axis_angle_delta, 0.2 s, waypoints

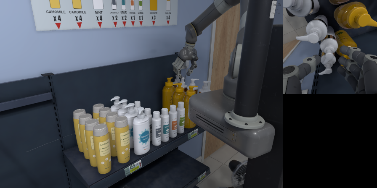R 679 -196 291, 25 1 -97, 14 99 5, 45, tips 0 -35 176, 30 33 178, 0 33 178, -30 33 178. Base. Camera -368 568 601, 86 -38 -33, -41 -91 -3

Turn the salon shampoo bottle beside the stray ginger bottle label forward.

position: 0.5 -0.4 -0.1; rotation: 0.07 0.06 1.00 5.5; gripper: 4.5; index: 0.0 0.0 0.0; middle: 0.0 0.0 -0.1; ring: 0.0 0.0 -0.1
base: 0.0 0.0 0.0
